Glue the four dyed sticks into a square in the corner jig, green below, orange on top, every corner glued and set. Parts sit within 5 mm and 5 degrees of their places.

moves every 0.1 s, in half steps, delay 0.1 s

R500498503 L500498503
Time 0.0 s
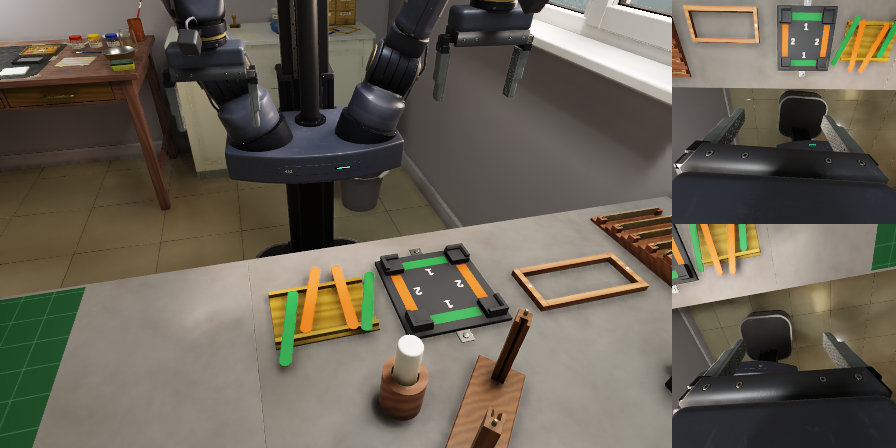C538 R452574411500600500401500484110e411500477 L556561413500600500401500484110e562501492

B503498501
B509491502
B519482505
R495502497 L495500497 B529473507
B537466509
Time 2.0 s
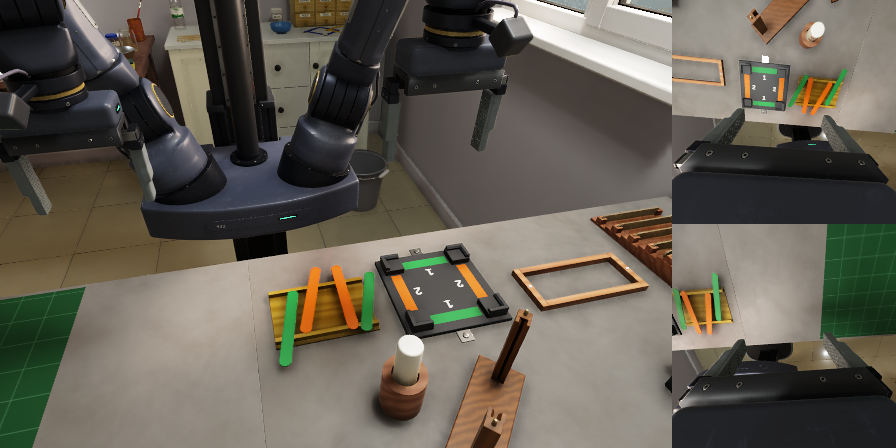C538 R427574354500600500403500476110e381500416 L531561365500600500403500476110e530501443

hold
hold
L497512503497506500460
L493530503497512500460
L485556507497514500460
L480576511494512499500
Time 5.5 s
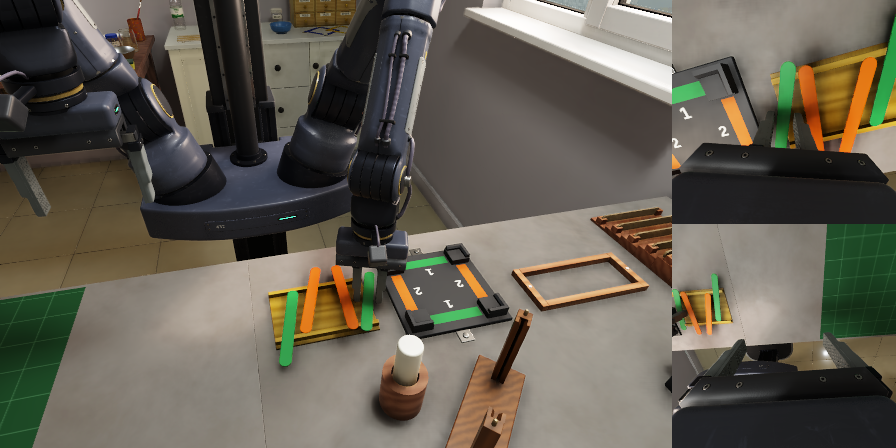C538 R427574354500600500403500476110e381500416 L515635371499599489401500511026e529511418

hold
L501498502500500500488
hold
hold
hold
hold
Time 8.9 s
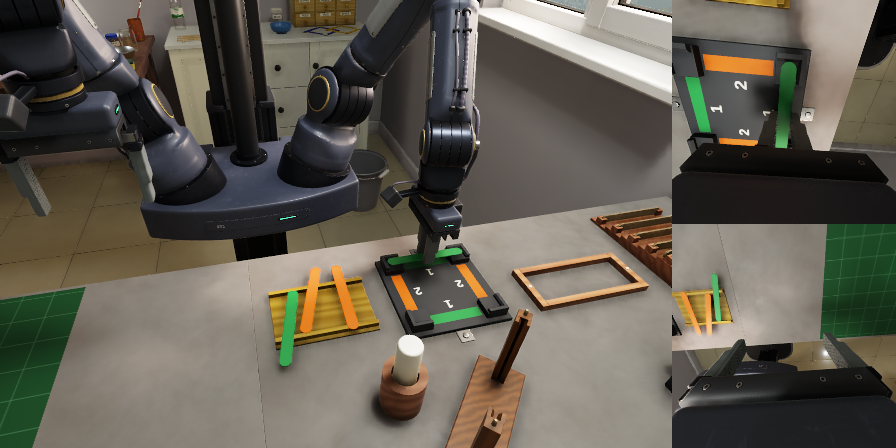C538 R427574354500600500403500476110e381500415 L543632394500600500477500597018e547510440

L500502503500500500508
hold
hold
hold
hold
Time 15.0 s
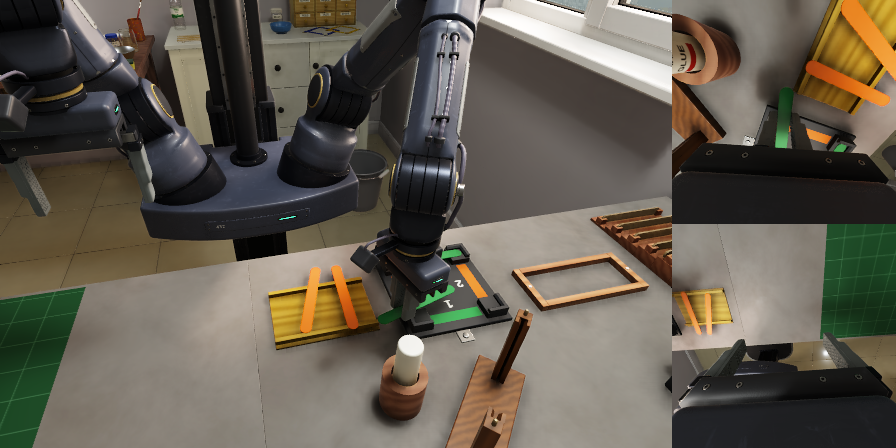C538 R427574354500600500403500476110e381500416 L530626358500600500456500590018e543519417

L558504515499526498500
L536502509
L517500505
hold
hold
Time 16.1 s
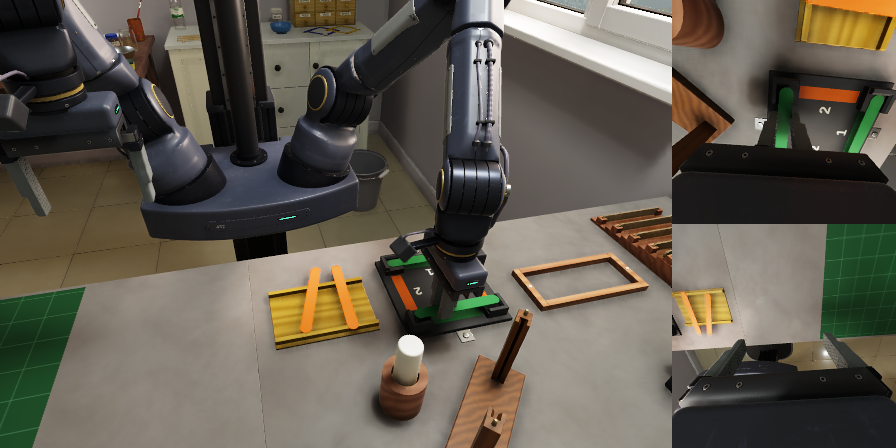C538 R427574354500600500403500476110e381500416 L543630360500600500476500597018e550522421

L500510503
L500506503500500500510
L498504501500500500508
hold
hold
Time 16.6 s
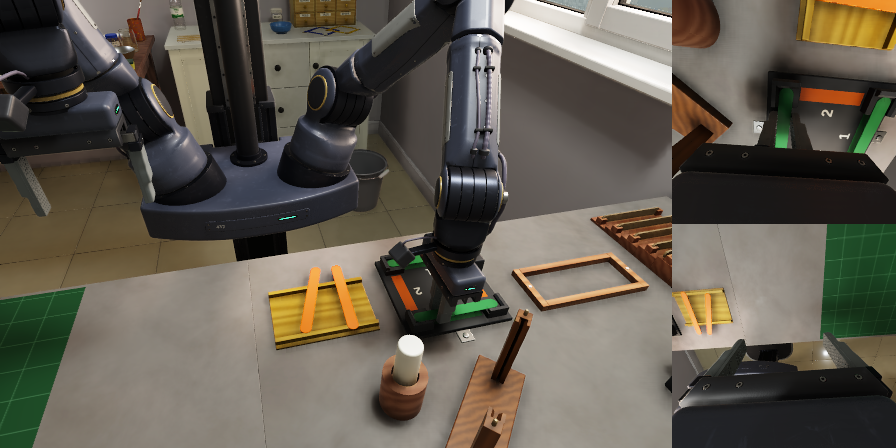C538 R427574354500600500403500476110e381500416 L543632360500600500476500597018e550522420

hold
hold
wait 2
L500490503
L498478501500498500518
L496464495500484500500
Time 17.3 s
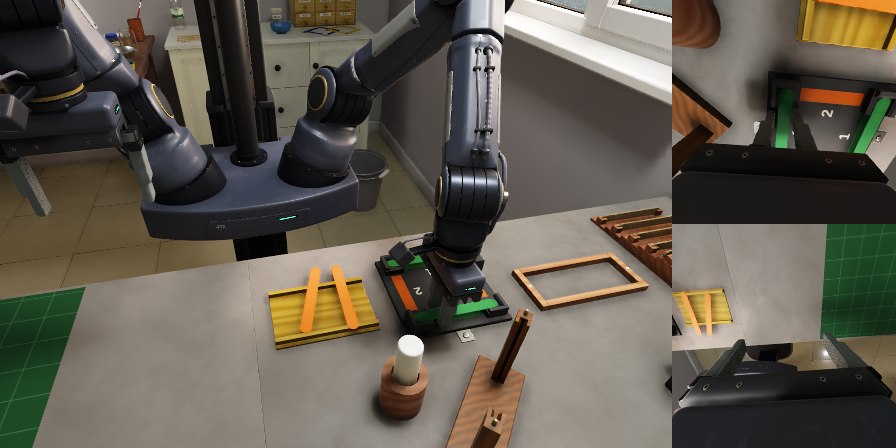C538 R427574354500600500403500476110e381500416 L543631360500600500476500597026e550522421

L491452486500466500500
L484444474500448500500
L475444463500438500500
L469444453500432500500
L470450450500432500500
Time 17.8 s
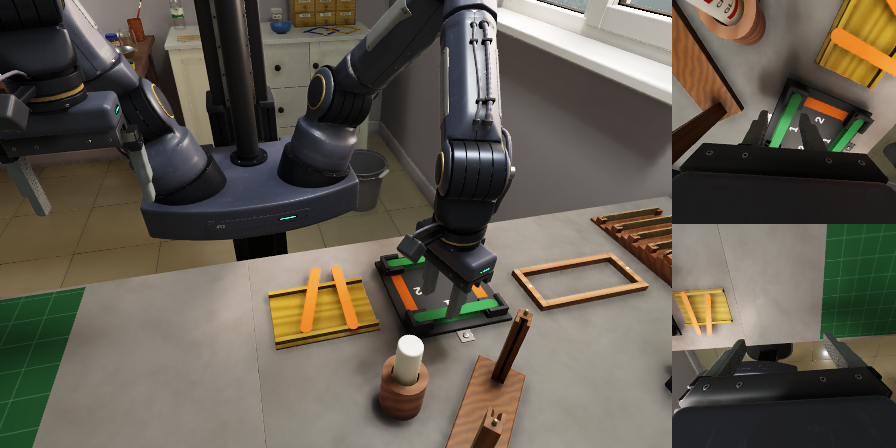C538 R427574354500600500403500476110e381500416 L539618353500600500439500579044e543517419

L468452448500434500500
L467452447500432500500
L466452445500430500500
L467456447500432500500
L467458447500432500500
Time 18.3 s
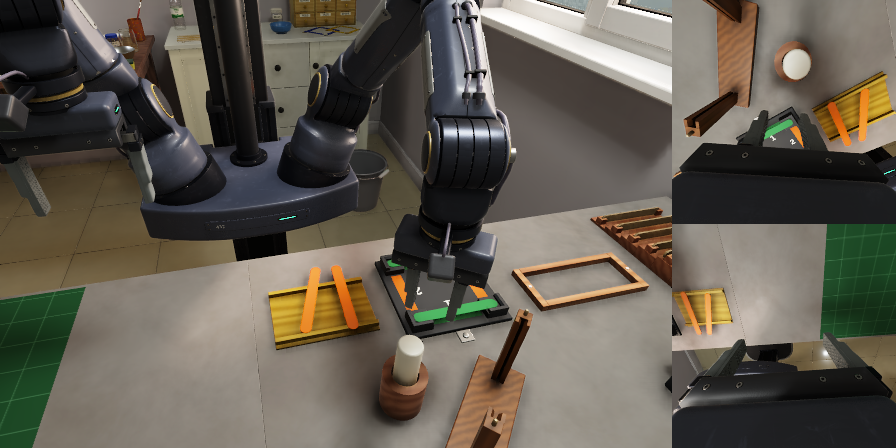C538 R427574354500600500403500476110e381500416 L531605339500600500404500528044e533518411

L468464448500434500500
L471482454500444500500
L475500463499454498500
L486512480499474498500
L498514494
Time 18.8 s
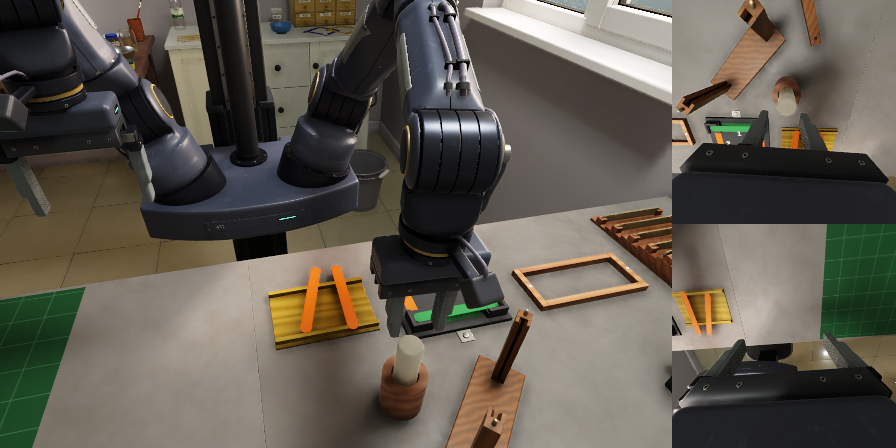C538 R427574354500600500403500476110e381500416 L524600327500600501402500480044e526522403

L501510502498500501500
hold
hold
hold
L501516502
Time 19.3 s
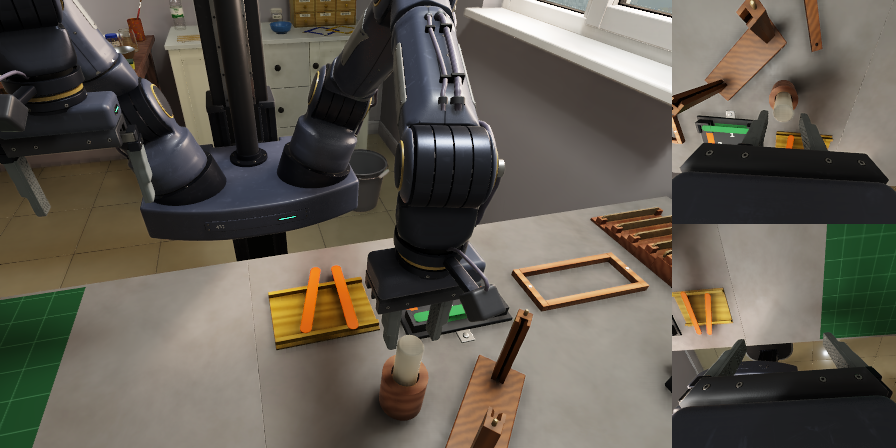C538 R427574354500600500403500476110e381500416 L523602326500600500403500476044e526523402

L501534502
L501546502
L501550502
L501544502
L500534503
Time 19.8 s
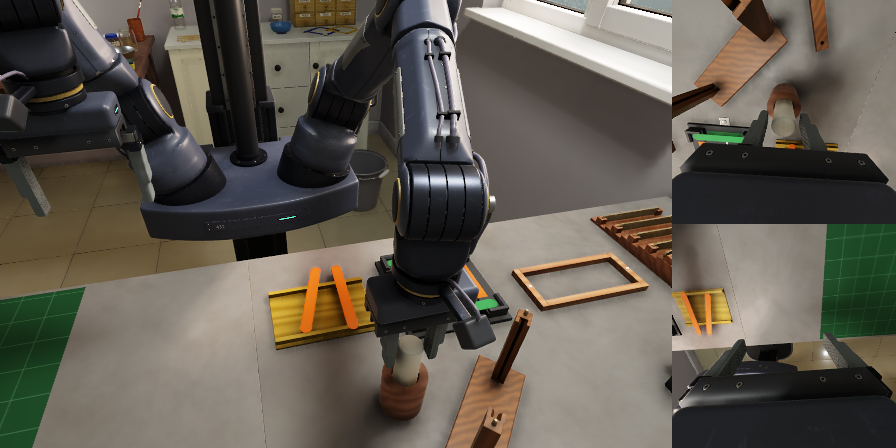C538 R427574354500600500403500476110e381500416 L524613326500600500403500476044e526525400

L500522503
L500512503
L498504501
hold
hold
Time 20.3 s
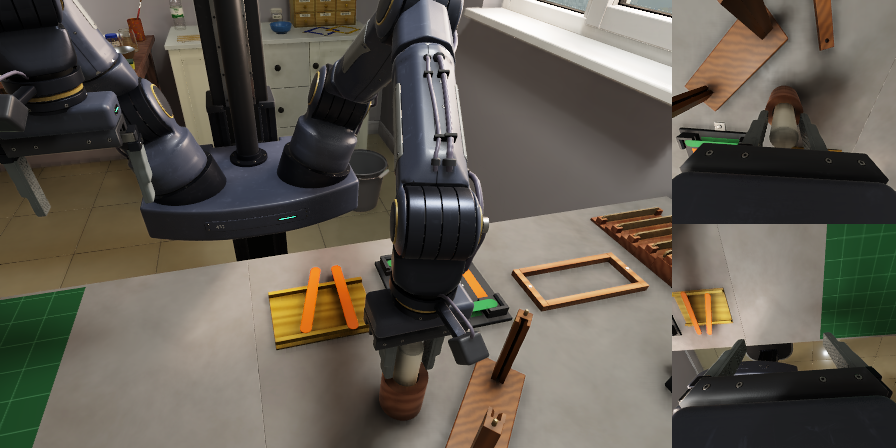C538 R427574354500600500403500476110e381500416 L523617326500600500403500476044e527527398

L500498503500500500485
hold
hold
hold
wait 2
L501482502500500500497
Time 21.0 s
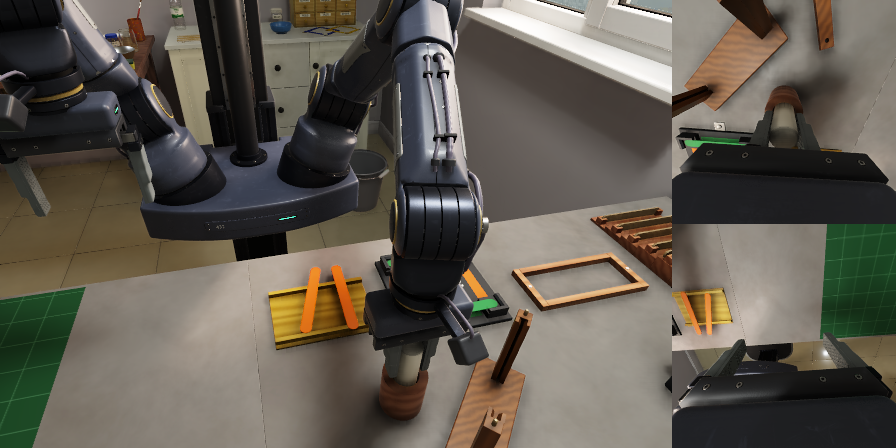C538 R427574354500600500403500476110e381500416 L523617326500600500403500476031e527527398

L501464502
L498436501
L498414504
L504406517
L513414536
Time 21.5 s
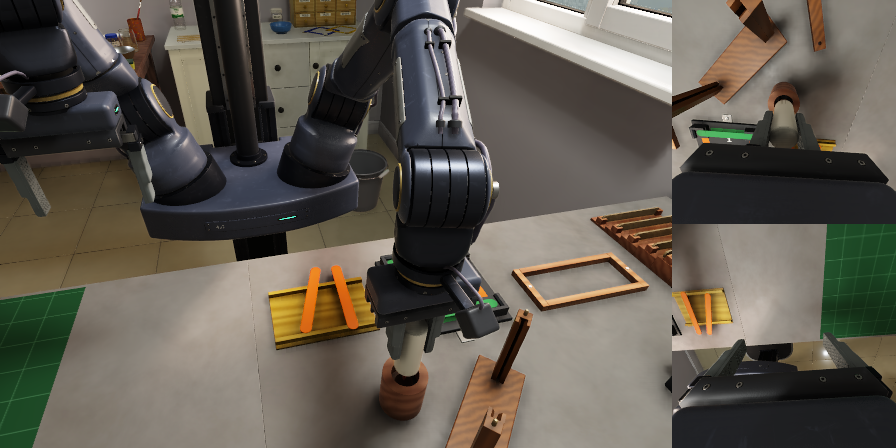C538 R427574354500600500403500476110e381500416 L523605326500600500403500476031e526523401

L522458562
L530510581
L533542589
L531554586e532480552
L526556579
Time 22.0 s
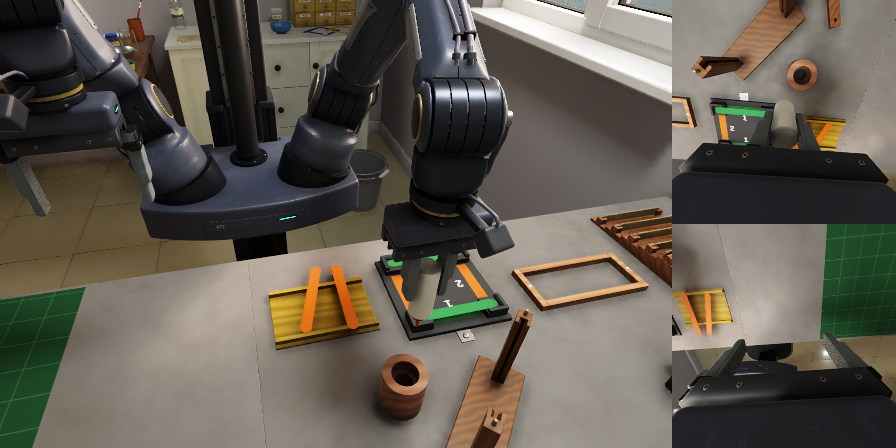C538 R427574354500600500403500476110e381500416 L530600345500600500403500476031e532512419

L523548569
L519536552
L512522534
L503508516
L499500506
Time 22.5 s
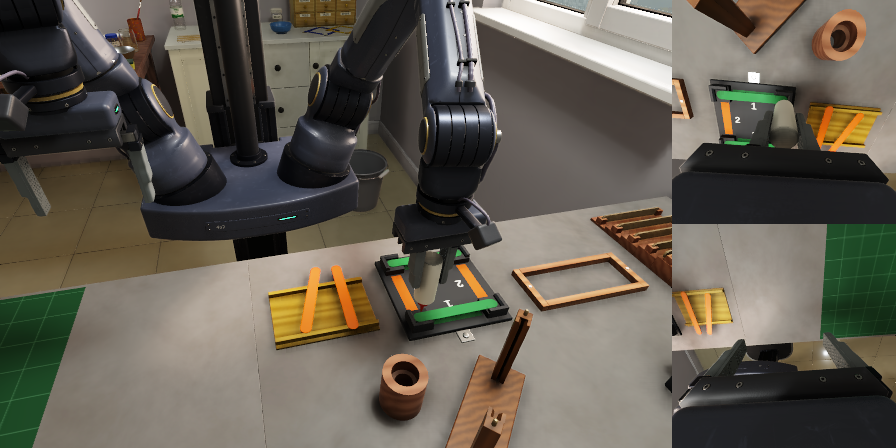C538 R427574354500600500403500476110e381500416 L535611358500600500403500476031e535510425

hold
hold
L500506503
L500512503
L500512503
L500510500
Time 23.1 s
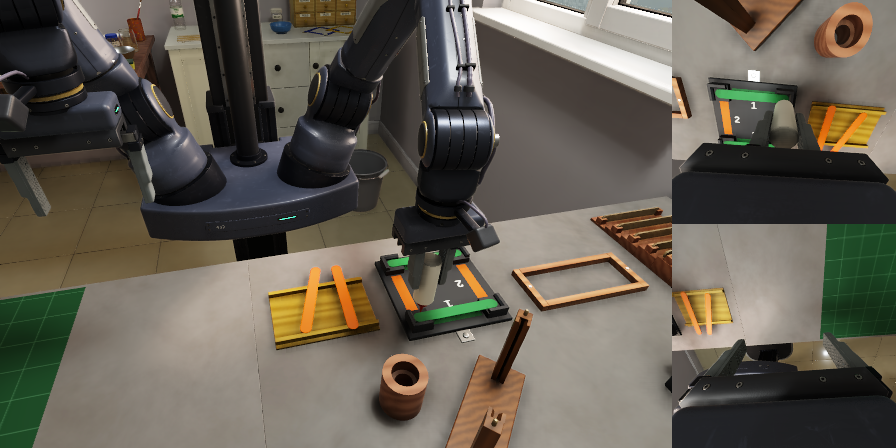C538 R427574354500600500403500476110e381500416 L535613359500600500403500476031e535510424

L500508500
L500506503
L500502503
L500498503
L498486507
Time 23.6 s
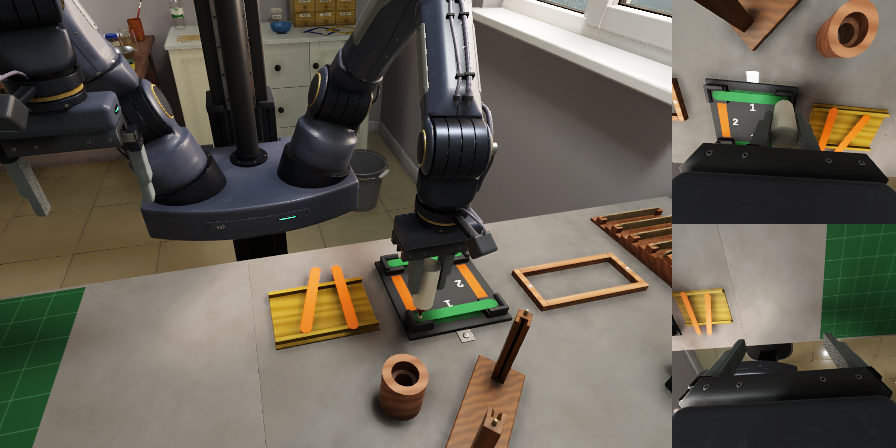C538 R427574354500600500403500476110e381500416 L535615359500600500403500476031e535511423

L494474518
L488472548
L481478582
L477488601
L475498605
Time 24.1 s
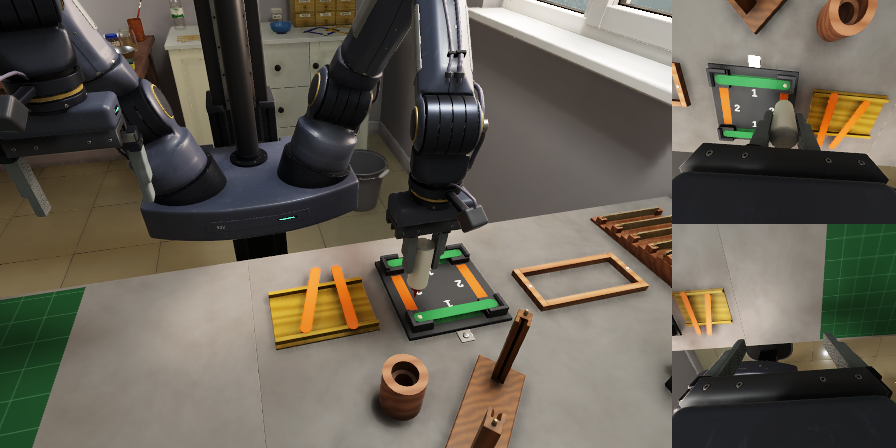C538 R427574354500600500403500476110e381500416 L532610371500600500403500476031e534504437

L477508596
L482514576
L489520547
L495522522
L498514507
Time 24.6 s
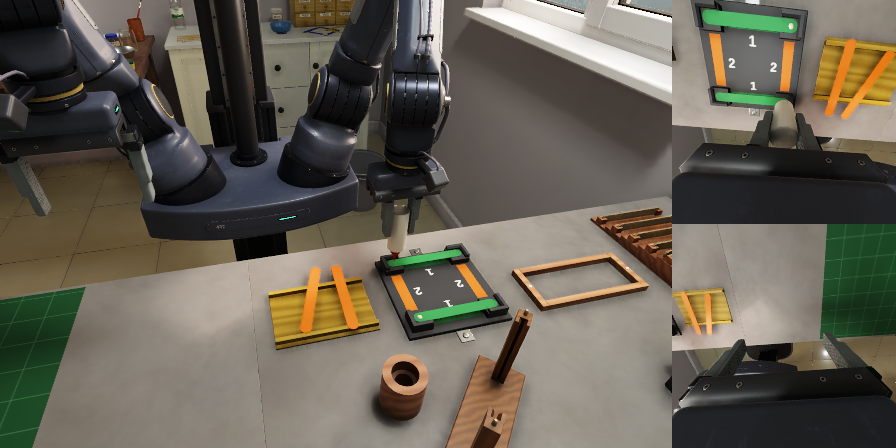C538 R427574354500600500403500476110e381500415 L527613390500600500403500476031e533501447

L500502503
L505486503
L517474505
L547474513
L578480519
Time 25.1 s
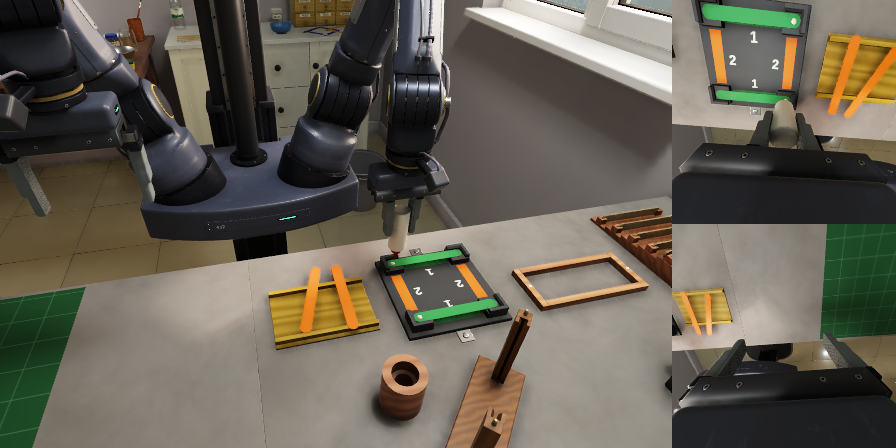C538 R427574354500600500403500476110e381500416 L530611391500600500403500476031e533501451

L600490525
L603498525
L593506525
L579514521
L546520512
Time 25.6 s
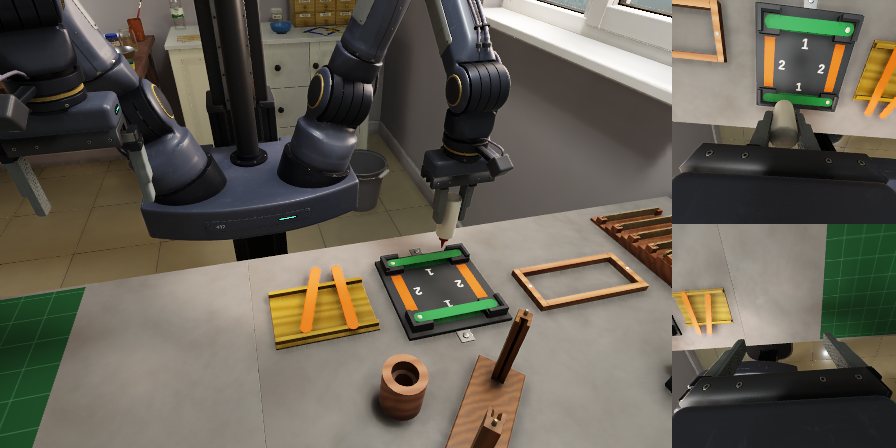C538 R427574354500600500403500476110e381500416 L555611397500600500403500476031e536502453

L521522506
L503514503
L498502501
L499484496
L503474485
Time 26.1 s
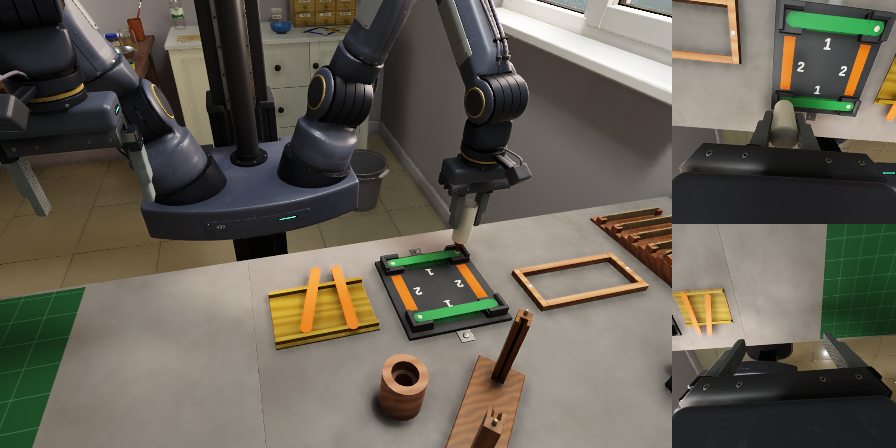C538 R427574354500600500403500476110e381500416 L559614398500600500403500476031e537503451

L511474453
L517482422
L522490403
L523496399
L519506410
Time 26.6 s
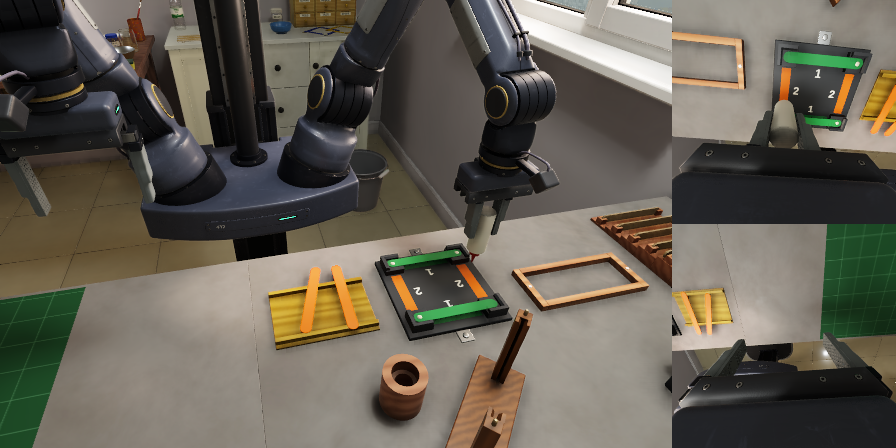C538 R427574354500600500403500476110e381500415 L563610383500600500403500476031e540505442

L515514426
L509520454
L505522481
L500514497
hold
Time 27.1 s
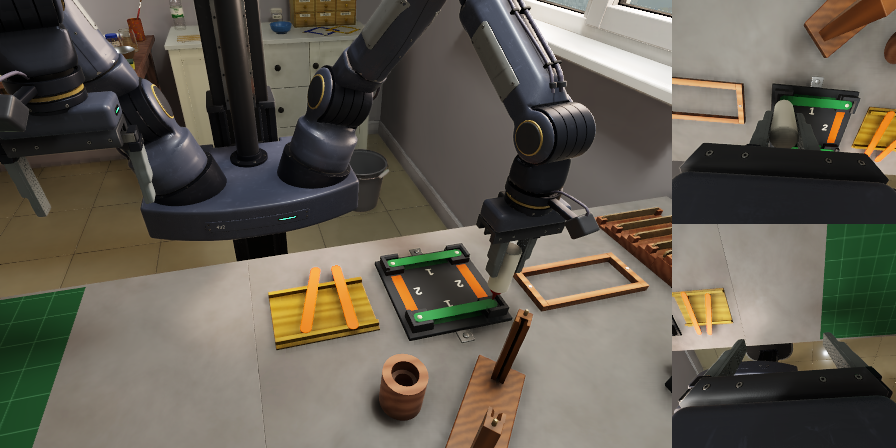C538 R427574354500600500403500476110e381500416 L567614366500600500403500476031e543513427

hold
hold
L497482500
L492466493
L470454476
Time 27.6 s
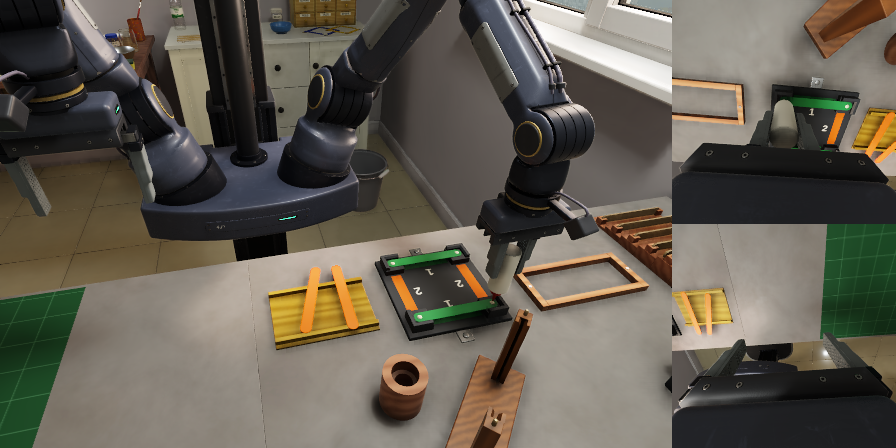C538 R427574354500600500403500476110e381500416 L566612366500600500403500476031e543512428

L447454453
L428464437
L422480432
L419486429
L418488427
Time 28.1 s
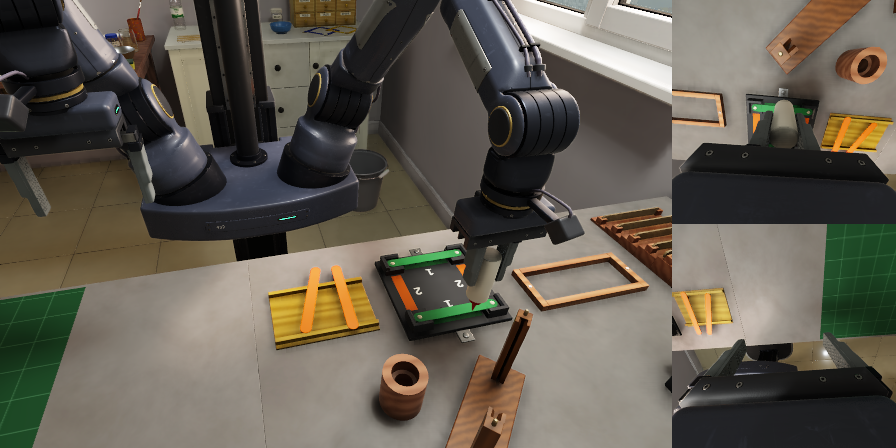C538 R427574354500600500403500476110e381500416 L550604351500600500403500476031e537512423

L419490429
L419490429
L423490434
L430490439498500501500
L448492455
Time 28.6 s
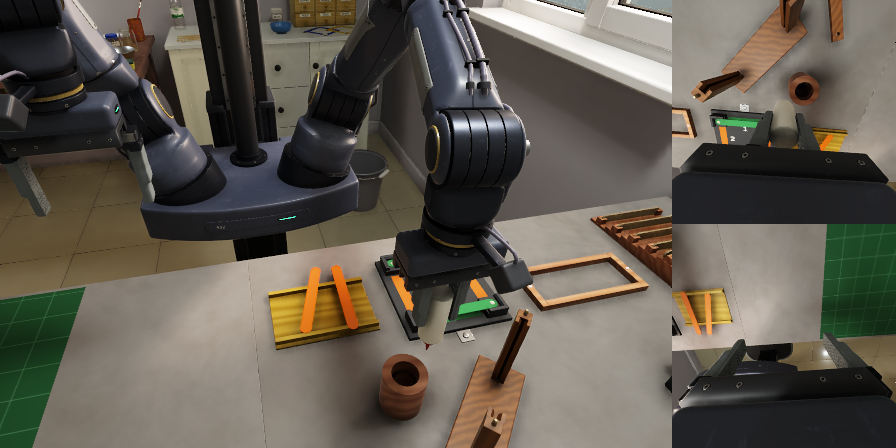C538 R427574354500600500403500476110e381500416 L528601330500600500403500476031e526519405

L467494472
L486496489
hold
hold
L500498503
L500502503
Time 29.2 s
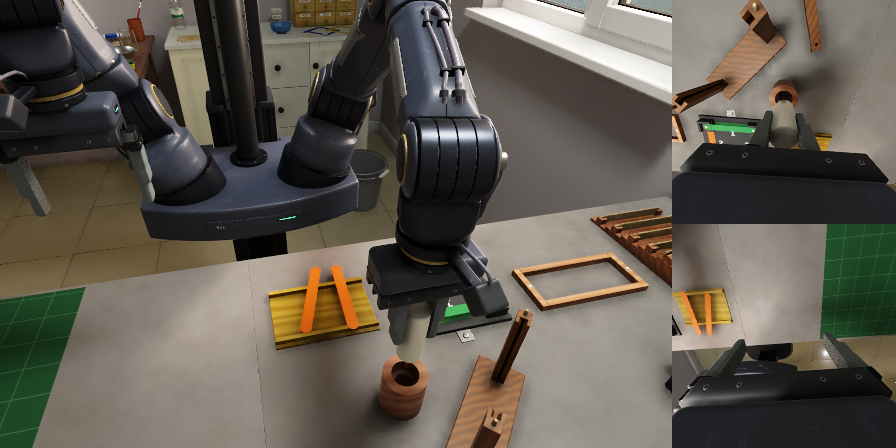C538 R427574354500600500403500476110e381500416 L523601326500600500403500476031e524522402

L501518502
L501536502
L501550502
L500554503
L500548503
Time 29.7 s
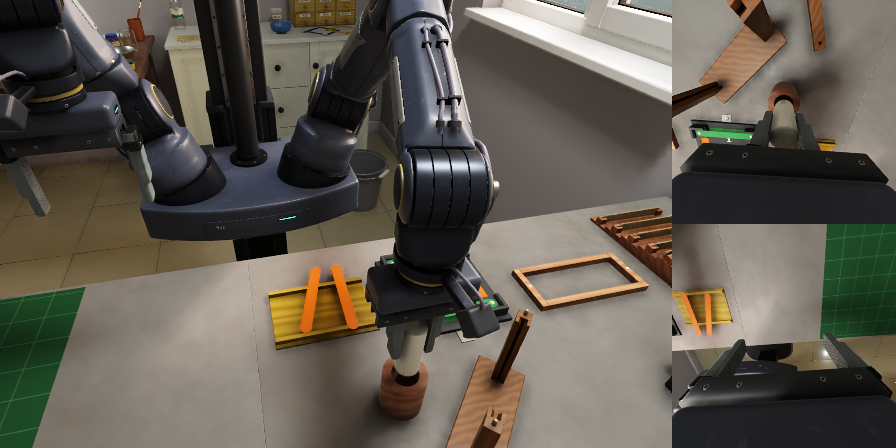C538 R427574354500600500403500476110e381500416 L523611326500600500403500476031e524524400

L500538503
L500524503
L500512503500500500511
L501502502
hold
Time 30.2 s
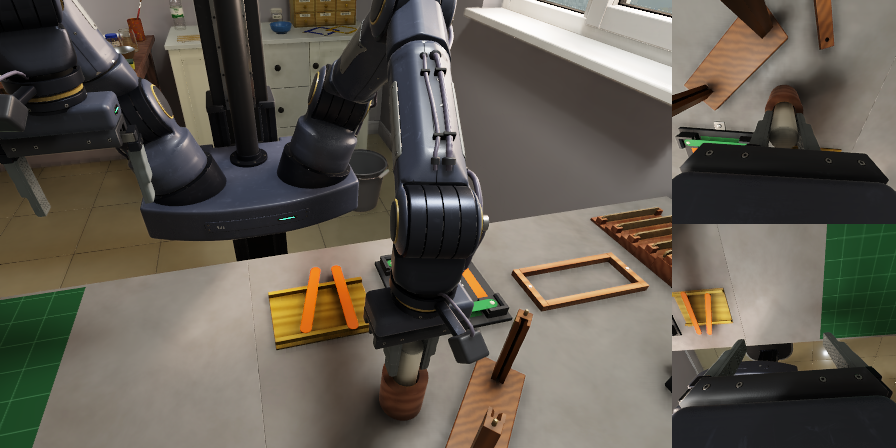C538 R427574354500600500403500476110e381500416 L523617326500600500403500476031e525526398

hold
L498498501
hold
hold
hold
L500484503
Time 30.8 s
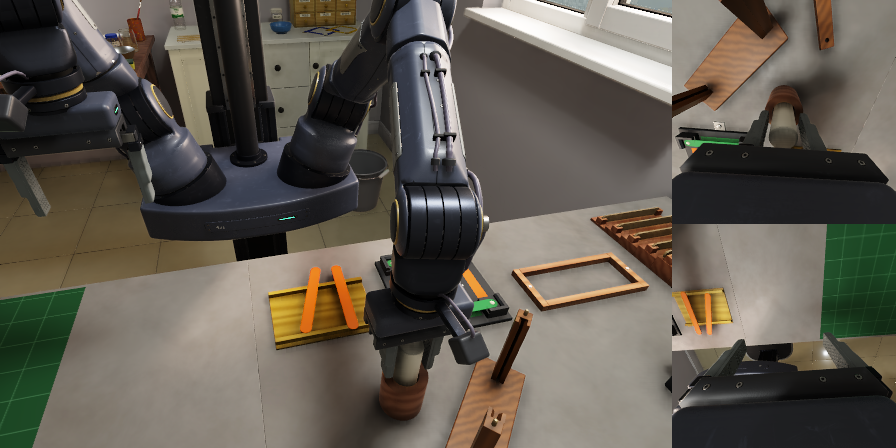C538 R427574354500600500403500476110e381500416 L523617326500600500403500476042e525526398

L500464503
L500436503
L498416504
L496402514
L490410529500500500484
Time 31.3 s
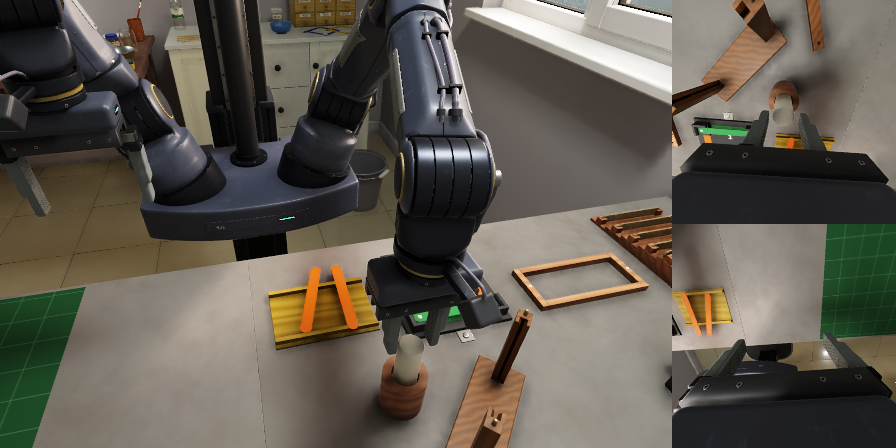C538 R427574354500600500403500476110e381500416 L523600327500600500403500476042e524520404

L479460553
L469512576500502500500
L466546585
L469560579
L468568578
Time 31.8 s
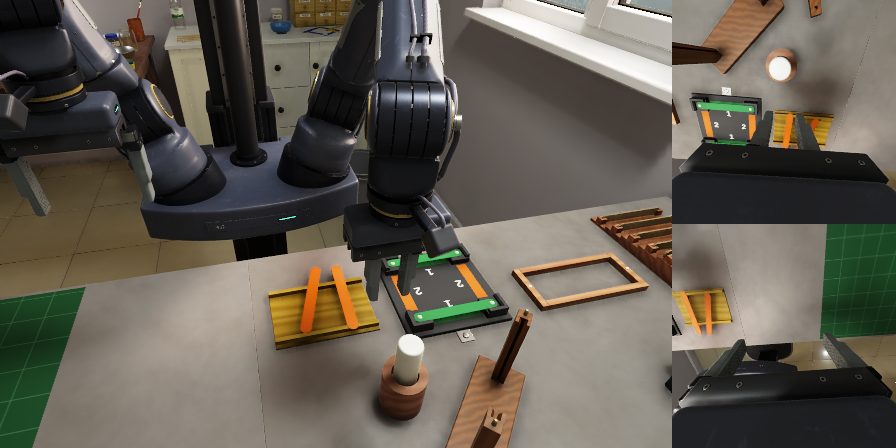C538 R427574354500600500403500476110e381500416 L516602345500600499403500477026e524510416

L468570578502502499500
L469568579
L469566576500502500500
L471560570
L473556565
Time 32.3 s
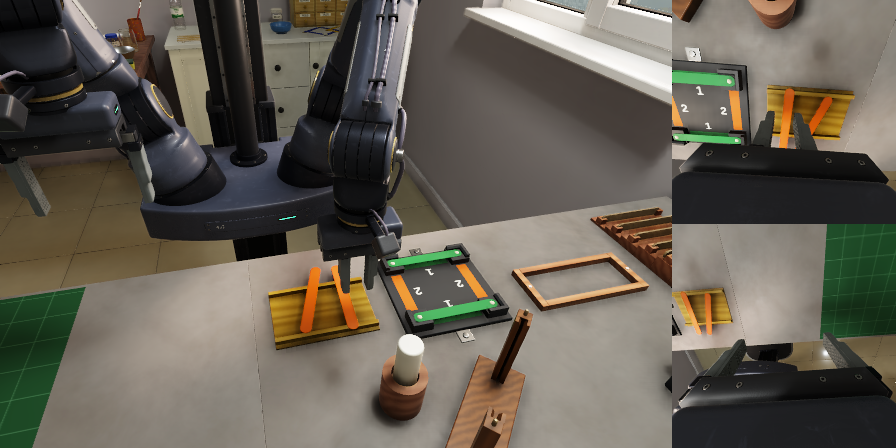C538 R427574354500600500403500476110e381500416 L507620365500600500402500478026e522508420

L481540549
L488526533
L494510515
hold
hold
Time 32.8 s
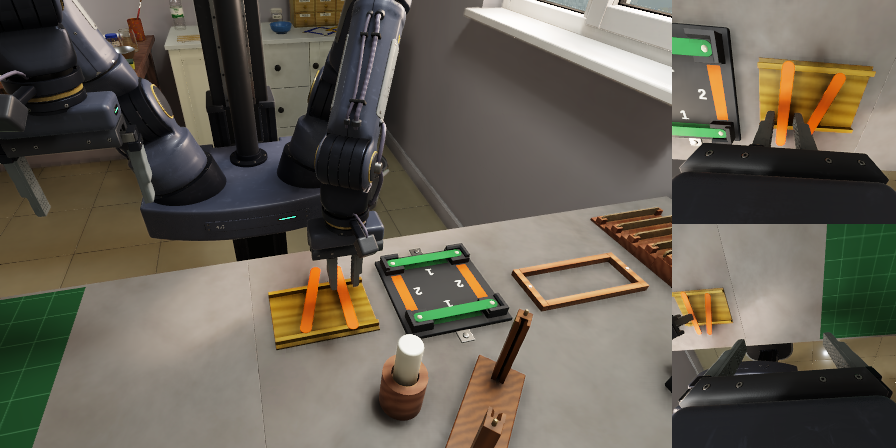C538 R427574354500600500403500476110e381500416 L504627372500600500402500478026e520508419

L501514502501502502500
L501528502
L501532502
L500524503
L500518503
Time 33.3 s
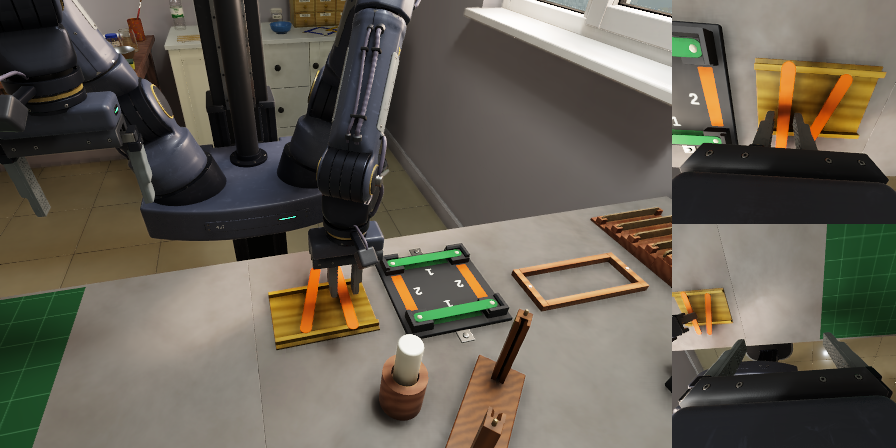C538 R427574354500600500403500476110e381500416 L504633372500600500402500479026e520510415

L501512502
Le505504493
hold
hold
L498500501500500500488
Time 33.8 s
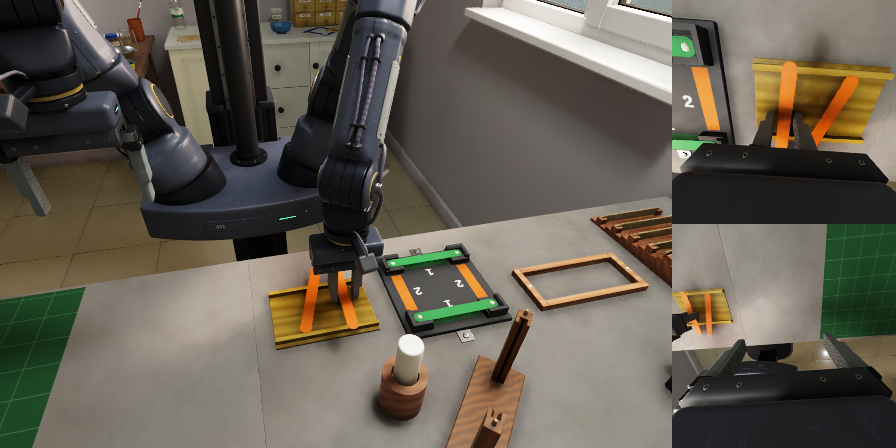C538 R427574354500600500403500476110e381500416 L504635372500600500402500479026e520511413

hold
hold
hold
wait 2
L500486503
L504472502
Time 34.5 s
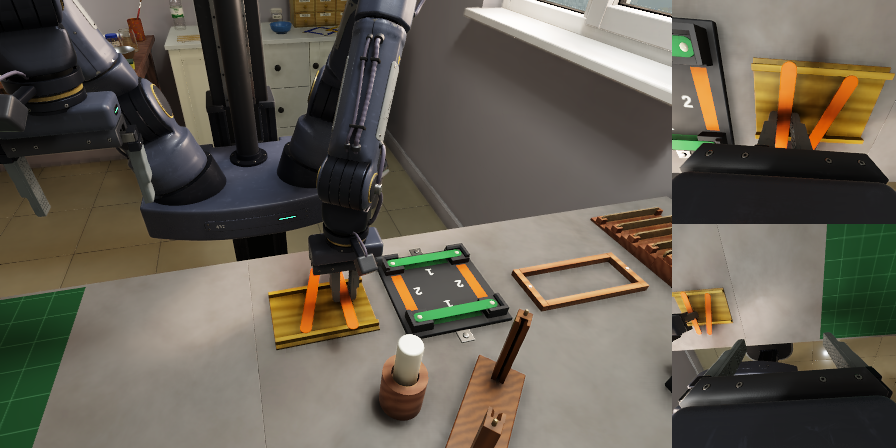C538 R427574354500600500403500476110e381500416 L504634372500600501402500479018e520511414

L524460504
L548458505500498500500
L573472508
L587492509499496498500
L587504509
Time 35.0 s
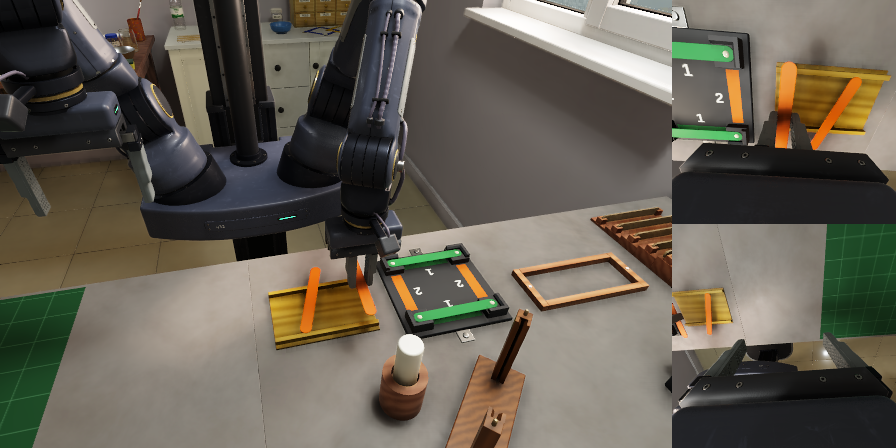C538 R427574354500600500403500476110e381500416 L513626373500600500402500478018e526508421

L573508508
L553506506500498500500
L534504504
L515500503
hold
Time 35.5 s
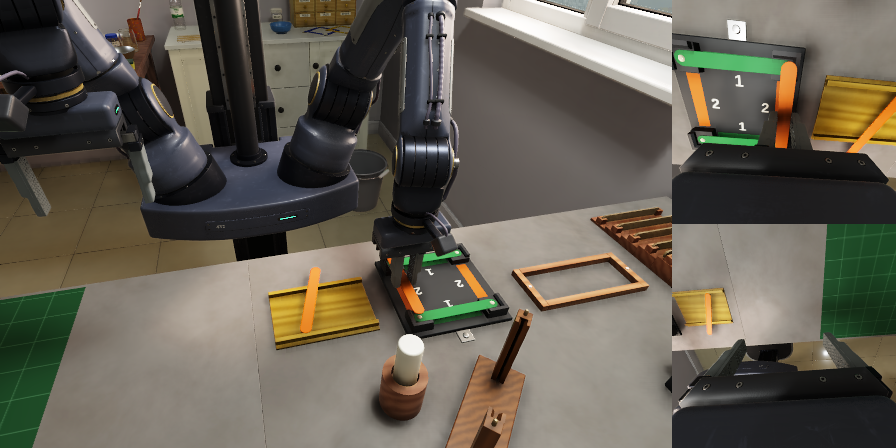C538 R427574354500600500403500476110e381500416 L530628374500600500403500476018e533509424

hold
L498500501
hold
L500508500
L500518500
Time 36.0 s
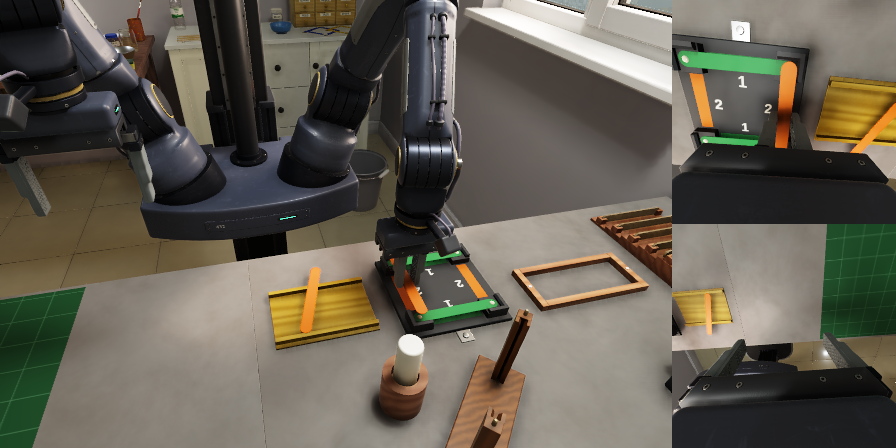C538 R427574354500600500403500476110e381500416 L531628374500600500403500476018e533509424

L500520503
L500516503
L500510503
L500506500500500500510
L498502501500502500508
